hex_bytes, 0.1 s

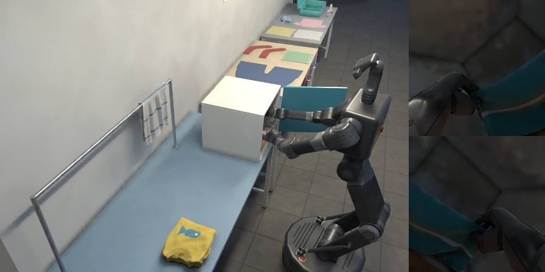R 303 1308 2075, -62 72 31, -64 -70 32, 2, tips 21 49 119, 24 69 128, 3 63 127, -12 54 122, -28 56 109. L 215 1296 1871, -77 55 31, 51 83 -21, 0, tips 16 -48 121, 22 -62 127, 4 -60 126, -13 -53 121, -28 -54 109. Base. Camera 1439, -1 58 82, 100 2 0

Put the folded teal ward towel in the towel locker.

7FB7927FA80880B7F8FFF8008008008008008008008008008008008008008008007F98787E77D380E802FFF800800800800800800800800800800800800800800800800800800
